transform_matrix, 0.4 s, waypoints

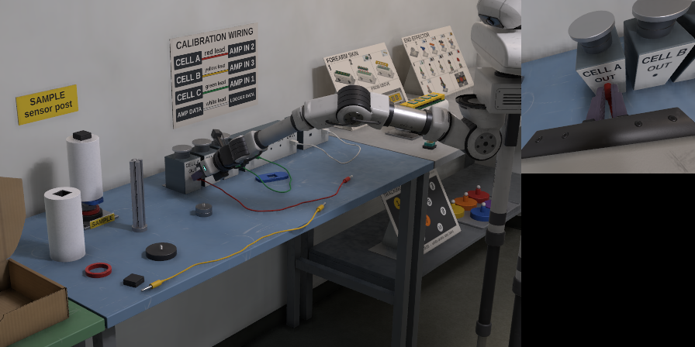R 1026 -189 909, 64 -53 -56, -64 -77 0, 12. Base. Camera 768 2127 1759, 3 -94 -34, -100 -3 0
matrix: 0.429 -0.642 0.635 1.026 -0.362 -0.767 -0.531 -0.189 0.828 -0.002 -0.561 0.909; gripper: 0.012
base: 0.000 0.000 0.000

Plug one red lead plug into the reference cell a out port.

matrix: 0.419 -0.643 0.641 1.024 -0.355 -0.765 -0.537 -0.189 0.836 -0.003 -0.549 0.910; gripper: 0.000
base: 0.000 0.000 -0.001
